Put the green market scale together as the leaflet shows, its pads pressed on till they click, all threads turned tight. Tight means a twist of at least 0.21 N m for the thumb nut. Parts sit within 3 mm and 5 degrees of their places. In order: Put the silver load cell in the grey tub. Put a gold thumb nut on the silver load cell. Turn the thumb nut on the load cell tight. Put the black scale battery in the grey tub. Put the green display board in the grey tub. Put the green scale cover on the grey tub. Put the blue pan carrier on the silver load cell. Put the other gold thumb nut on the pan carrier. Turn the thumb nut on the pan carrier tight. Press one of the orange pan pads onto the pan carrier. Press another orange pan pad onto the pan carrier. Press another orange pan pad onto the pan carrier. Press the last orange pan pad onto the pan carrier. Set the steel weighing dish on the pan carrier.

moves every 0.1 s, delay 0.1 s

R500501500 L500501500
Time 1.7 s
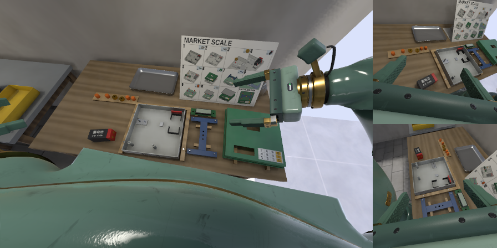C563 R527565298420556523520488597110e620570246 L382568291553550568581494441110e391587213

B500498505
B501494518
B502489536
B503485551
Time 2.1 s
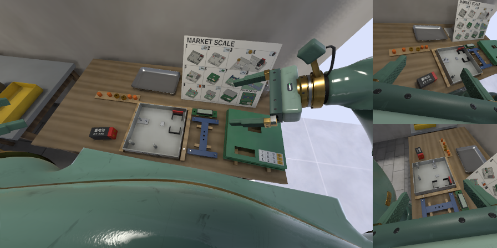C563 R527565298420556523520488597110e620570244 L383568291553550568581494441110e390587214

B504482560
B505480565
B505481564
B504483557
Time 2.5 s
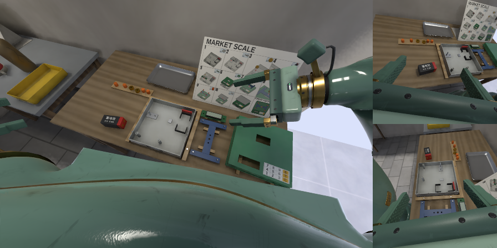C563 R527565298420556523520488597110e619570243 L382568291553550568581494441110e390587216

B503487544
B501492527
hold
hold
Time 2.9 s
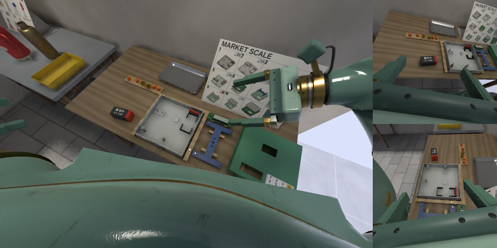C563 R527565298420556523520489597110e619570245 L382568291553550568581494441110e390587213

hold
hold
hold
hold
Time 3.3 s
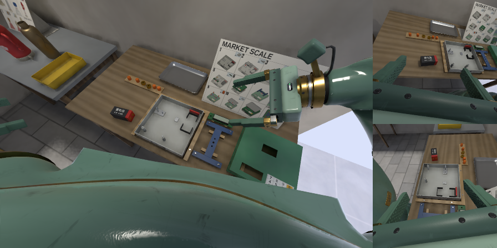C563 R527565298420556523520488597110e620570246 L382568291553550568581494441110e391587213

hold
R500501500
R500503500 L500500500
R500507500e504501500 Le497504502
R500510500e506503501 Le495507504
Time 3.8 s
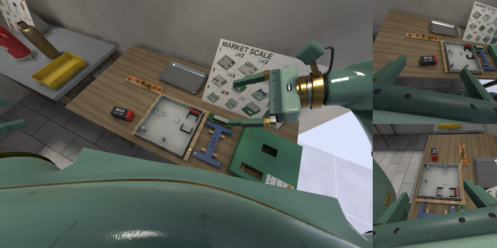C563 R527565298420556523520488597110e619570246 L382568291553550568581494441110e391587213

R500513500e505507502 L500500500e494508505
R500514500e504510502 Le493509505
R500517500e504513502 Le492510506
R500519500e504515503 Le491511507
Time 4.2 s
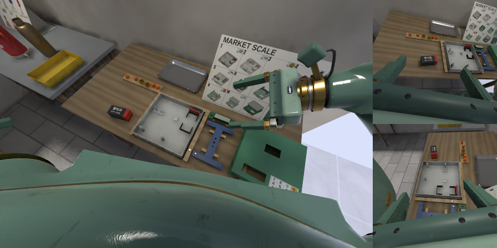C563 R526565296420556523520488597110e621567244 L382562289553550568581494441110e388584213

R500521500e504517503 Le491512508
R500522500e504518503 Le491512509
R500522500e504518503 L500500499e491511509
R501523500499500500500e503519503 Le491511509
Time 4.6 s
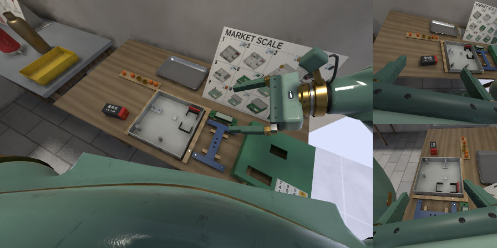C563 R526565293420556523520489597110e622566242 L381554286553550568581494441110e384581213

R501524502498500500500e502521504 Le491510509
R501525504498500501500e501522505 Le491510509
R500524504498500501500e501522505 L500501500e492509508
R501521503e501519504 Le494508507
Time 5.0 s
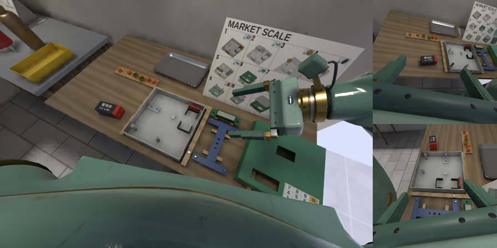C563 R525566290420556522520491597110e623566240 L381545282553550568581494441110e379576213

R501517502499500500500e500515503 L500501500e495506506
R500514501499500500500e500512502 Le497505505
R500510501499500500500e500509502 L500502500
R500506501
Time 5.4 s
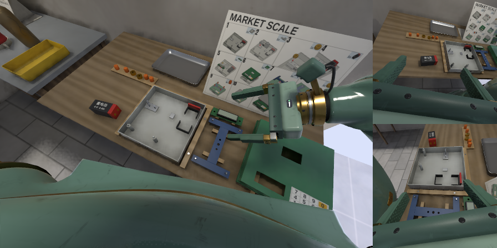C563 R525567289420556521520493598110e622567239 L380539279553550568581494441110e376573213

hold
hold
hold
L500501500
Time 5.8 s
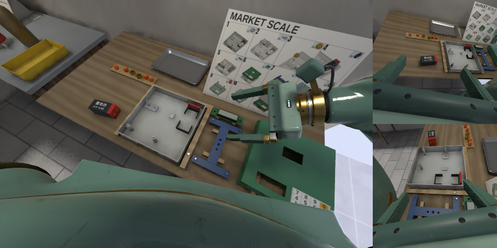C563 R525568289420556521520493598110e622567239 L380538279553550568581494441110e376572213

hold
R503501500
R507502501499500499500
R515503502499501498462
R525504504499503496500
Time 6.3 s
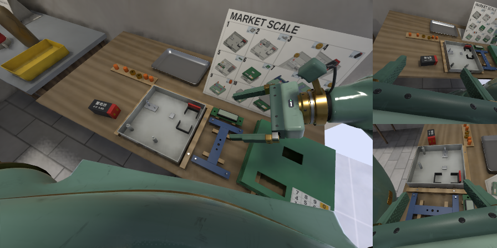C563 R526568289420557520520493598110e623566238 L380538279553550568581494441110e376572213

R535504505498504495500
R544505506497504494500
R550506507497504493500
R552506506497505492500
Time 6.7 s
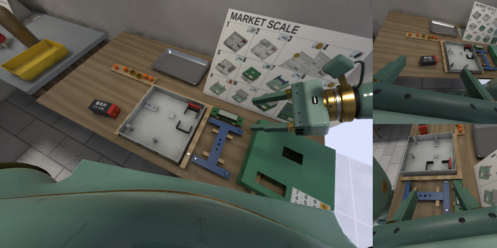C563 R540569291425563523525495597072e629558229 L380538279553550568581494441110e376572213

R552506505496505492500
R553505505496505493500
R553505504496505493500
R553505503496505493500
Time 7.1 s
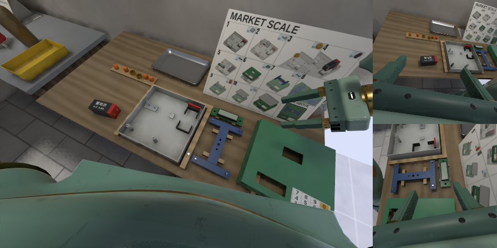C563 R562571294434571524531496595072e633544218 L380538279553550568581494441110e376572213

R553505502495505493500
R553504501495505493500
R553504500495505493500
R552504499496504494500
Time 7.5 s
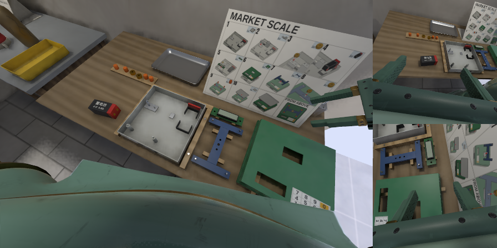C563 R588573295444579524539499592072e634532212 L380538279553550568581494441110e376572213

R551504499497503496500
R551504500
R551506503
R550509507
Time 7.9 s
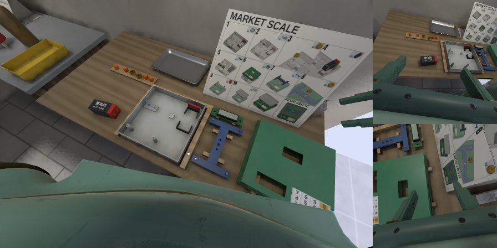C563 R610574296449582524542500591072e634528210 L380538279553550568581494441110e376572213

R547514513
R543519520
R535523528
R525526535
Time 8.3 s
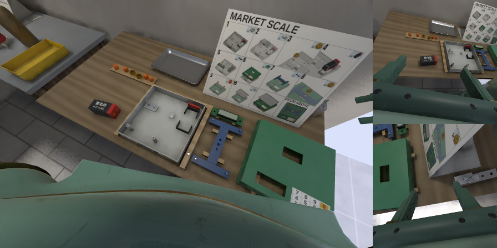C563 R629579302448582524542500591072e633543220 L380538279553550568581494441110e376572213

R515526536
R507523533
R503518525
R500513517
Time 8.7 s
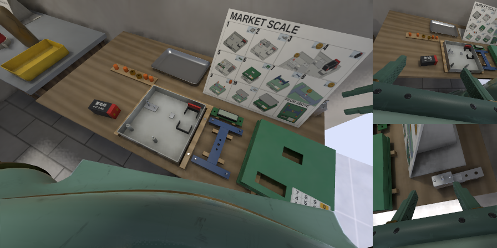C563 R635589316448582523542501591072e629550238 L380538279553550568581494441110e376572213

R499507510
R499504505
hold
hold
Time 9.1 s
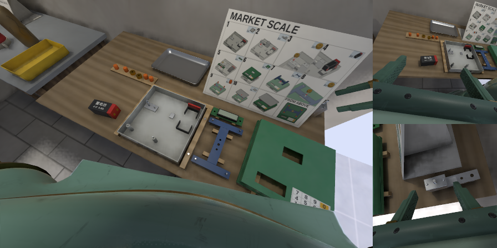C563 R635591319449583523542500591072e627551244 L380538279553550568581494441110e376572213

hold
R499503501
R497508502500498500500
R494515504500497500500
R491519506500496500500
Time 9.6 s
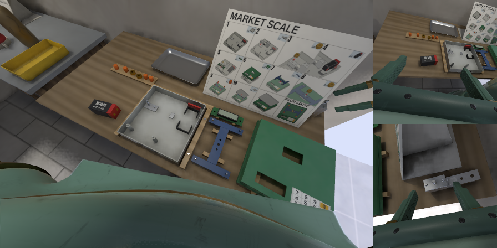C563 R635592320449583523542500591072e626552245 L380538279553550568581494441110e376572213

R490519505
R491515504
R493511502
R495508501
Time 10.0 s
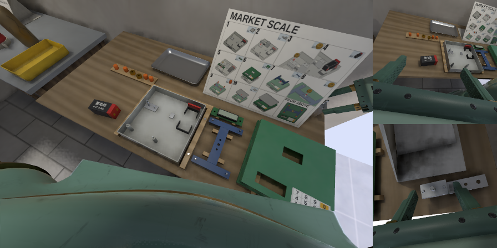C563 R631599322448583521538500593072e624555247 L380538279553550568581494441110e376572213

hold
hold
hold
R500501500500500500460
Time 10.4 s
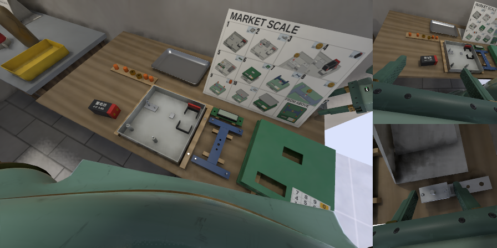C563 R630602322448583521538500593072e624556247 L380538279553550568581494441110e376572213

R500501500500500500460
R500501500500500500460
R500501500500500500490
R500501500500500500490
R500501500500500500490
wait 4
R501496499
R502490497
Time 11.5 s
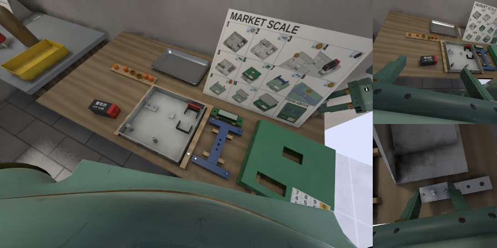C563 R630602323448583521538500593052e624556247 L380538279553550568581494441110e376572213

R502481492
R501475484
R500471473
R498470464
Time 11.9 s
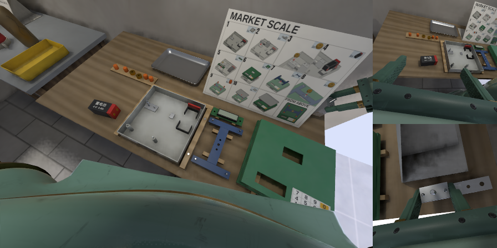C563 R630595319448583521538500593052e627554242 L380538279553550568581494441110e376572213

R496471458
R495473456e511479453
R495474455e508467450
R493475455500499500500
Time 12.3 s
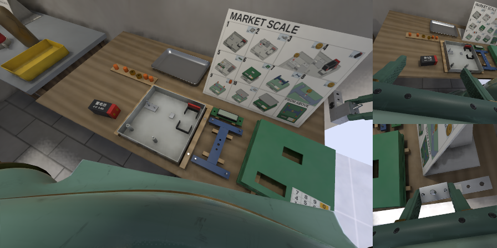C563 R629584303448583521538500592052e632546224 L380538279553550568581494441110e376572213

R486475458500498500500e497415457 Le500500501
R478477461e488420464
R470482465500498500500e484442469
R463487471500494501500
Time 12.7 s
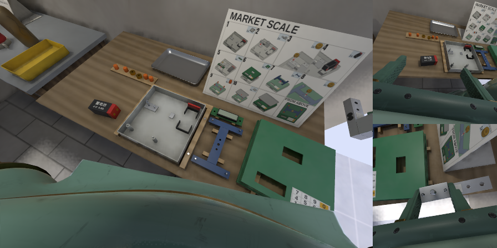C563 R625575287448583520536500593052e631517206 L380538279553550568581494441110e375573213

R456492480500489501500
R452496489500485500500
R449500497500483500500
R449503501500483501500
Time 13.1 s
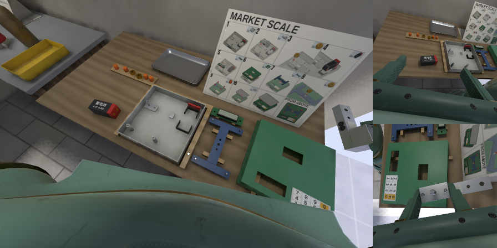C563 R606570276446583512523500597052e628508199 L380538279553550568581494441110e375572213

R450505505500483501500
R452506508501483501500
R456507509501485501500e510587535 Le500500500
R459506510501487501500e501589541
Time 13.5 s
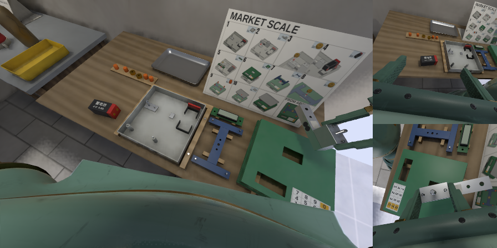C563 R587572277445584499501501600052e633522209 L380538279553550568581494441110e376572213

R458505513501486501500
R454506513501485501500
R452507513501484501500
R452506513501484501500
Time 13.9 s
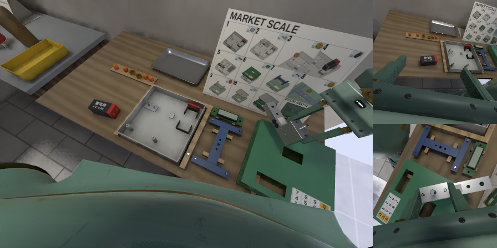C563 R567575282446583487477501597052e630553229 L380538279553550568581494441110e375572213

R453506513500484501500
R454506513500484501500
R454505513501484501500
R454504514501484501500
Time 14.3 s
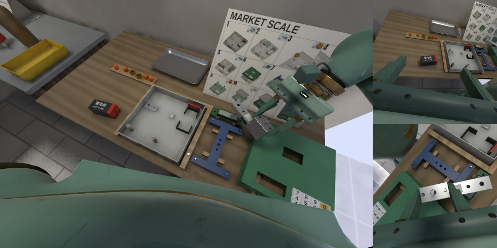C563 R547578287451583473454501589052e619561253 L380538279553550568581494441110e376572213

R454504514501484501500e461504545
R455503515501484501500
R455502515501484501500
R455502516500484501500
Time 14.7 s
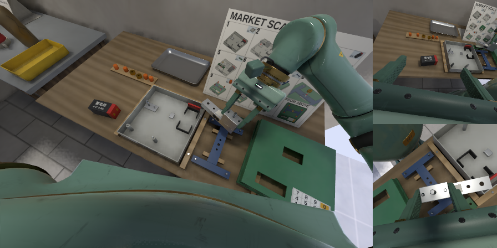C563 R527580293459583463434501575052e603562272 L380538279553550568581494441110e376572213

R455501516500484501500
R455500517501484501500e452486529
R456499518501485502500e449484525
R456499518500485502500e447480522
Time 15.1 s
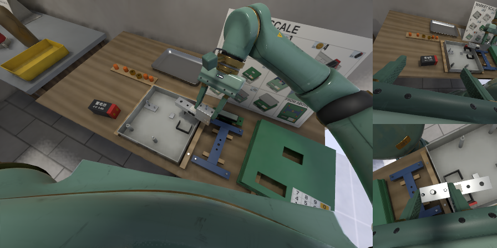C563 R510580299468583455419501559052e583556287 L380538279553550568581494441110e376572213

R456499519500488501500e447480517
R455500519501494501500
R459502517
R466504515501500502500
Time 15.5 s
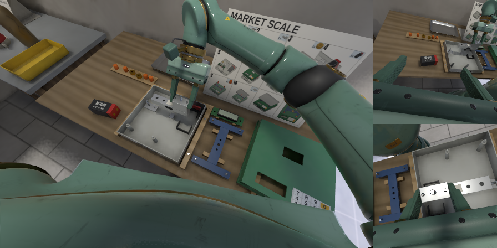C563 R489580307478583449409502542052e560548294 L380538279553550568581494441110e376572213

R476506511
R485507508
R493505504
hold
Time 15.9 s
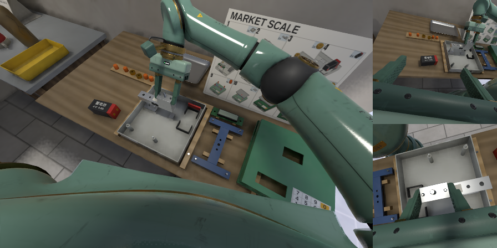C563 R478582312478583450409501541052e547545295 L380538279553550568581494441110e376572213

hold
R501500500
R501501501
R501503501
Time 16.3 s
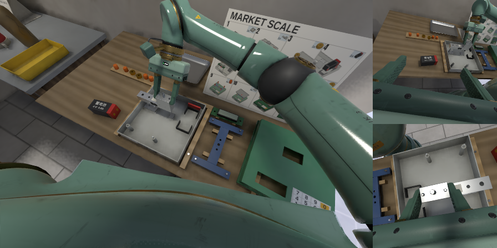C563 R477583312477583450409500542052e546545295 L380538279553550568581494441110e376572213

R501504501
R501505501500501500500
R501505501
R501504501500501500500
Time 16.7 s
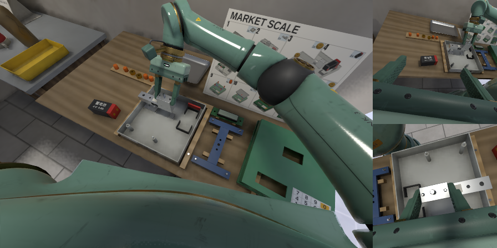C563 R477585312477583450409500542052e546546294 L380538279553550568581494441110e376572213

R501504501
R501504500
R500504499
R500504499
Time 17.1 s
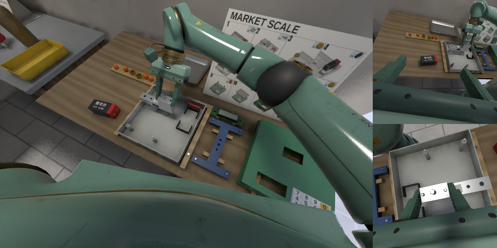C563 R477586313477583450410501543052e546547294 L380538279553550568581494441110e376572213

R500504500
R500504500
R500504500
R500505500
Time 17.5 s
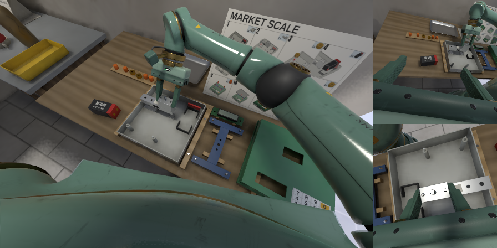C563 R477589313477583450410500543052e546548294 L380538279553550568581494441110e376572213

R500505500
R500505500
R501505500
R501506500
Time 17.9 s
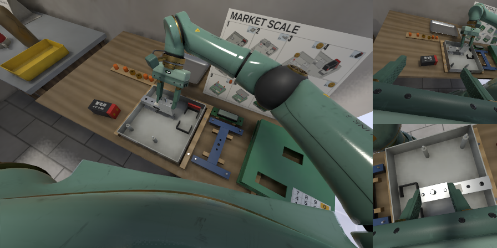C563 R477591313477583450410501543052e546549294 L380538279553550568581494441110e376572213

R500506500
R500506500
R500505500
R500506500
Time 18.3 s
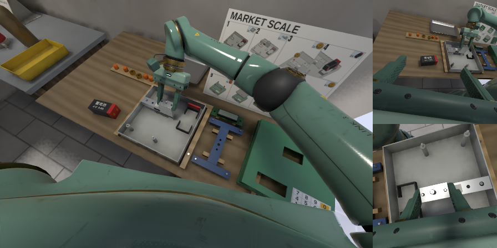C563 R477593313477583450410500543052e546550293 L380538279553550568581494441110e376572213

R500505500
R500505500
R500505500
R500504500
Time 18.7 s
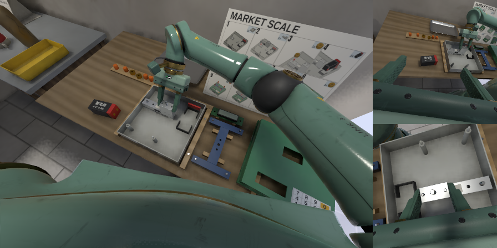C563 R477596313477583450410500543052e545551293 L380538279553550568581494441110e376572213

R500503500
R500504500
R500500500
hold
hold
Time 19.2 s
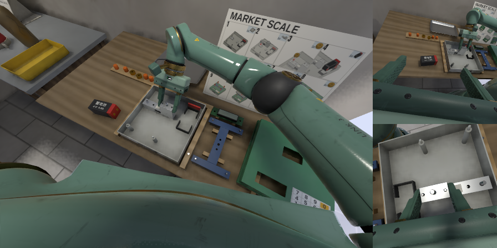C563 R477597313476583450410500543052e545552293 L380538279553550568581494441110e376572213

hold
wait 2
R500501500500500500510
hold
hold
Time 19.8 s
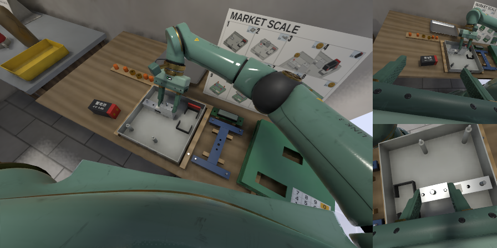C563 R477597313476583450410500543053e545551293 L380538279553550568581494441110e376572213

hold
hold
R501496502
R503492504
R505486508500502500500
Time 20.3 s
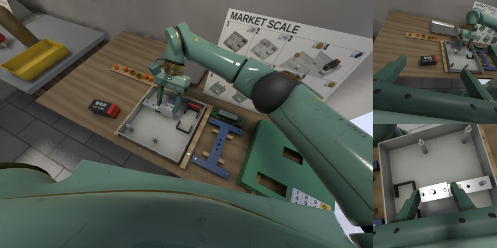C563 R477596313476583450410500543062e545551293 L380538279553550568581494441110e376572213

R508481511501505500500
R513478511503510500500
R518479509505515500500
R522482505505518500500
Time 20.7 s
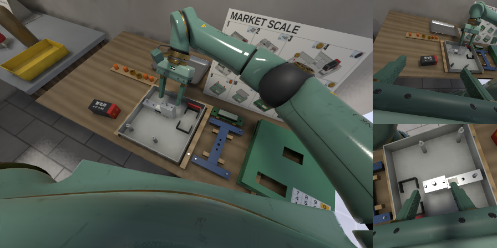C563 R480590317474584452412500547062e550547295 L380538279553550568581494441110e376572213

R525484502505518499500
R527486499505518499500
R528488497505518499500e538513490
R529490496505518499500
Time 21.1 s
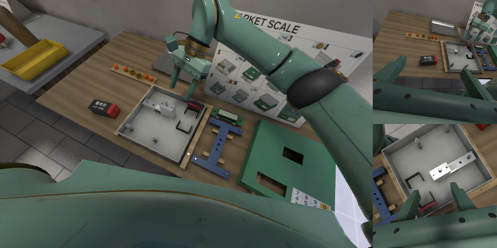C563 R491581319463588469429495570062e568550293 L380538279553550568581494441110e376572213

R529491495505518498500
R529492494505518497500
R530493493505518497500
R530493493504517497500
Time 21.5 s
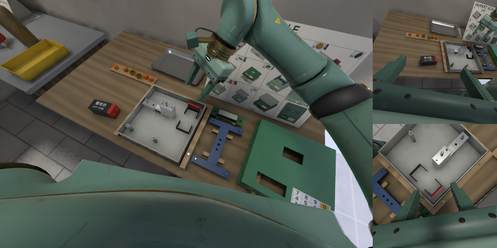C563 R503577317459590487451490586062e583555288 L380538279553550568581494441110e376572213

R531493493504517497500e526503486
R531494493504518496500
R531494492504518496500
R531493492504518496500
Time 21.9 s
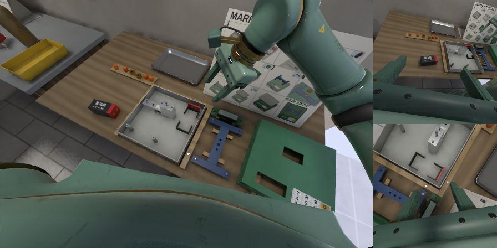C563 R516573314462592504474485596062e595556282 L380538279553550568581494441110e376572213

R532493492504517495500
R532494492504517495500
R533494492503518495500
R533493491503518495500e519491485
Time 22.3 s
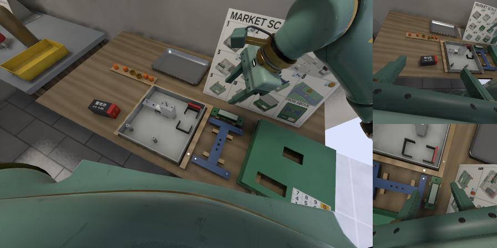C563 R528571311469594517496480598062e605553275 L380538279553550568581494441110e375572213

R533493491503518494500e519486485
R533493490502518494500e521480483
R534493490502517494500e519478483
R534493490502517494500e519477482
